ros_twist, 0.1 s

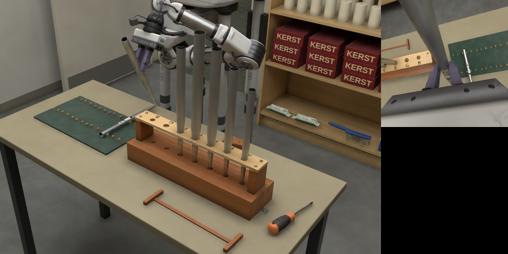R 539 96 289, 53 0 -85, 0 -100 0, 23. Base. Camera 1604 1139 933, -68 -52 -51, -62 79 1

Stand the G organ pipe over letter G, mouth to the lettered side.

twist: {linear: {x: 0.023, y: 0.219, z: 0.189}, angular: {x: 0.05, y: -1.03, z: 0.01}}
gripper: {position: 0.017}
cmd_vel: {linear: {x: 0.000, y: 0.000}, angular: {z: 0.00}}
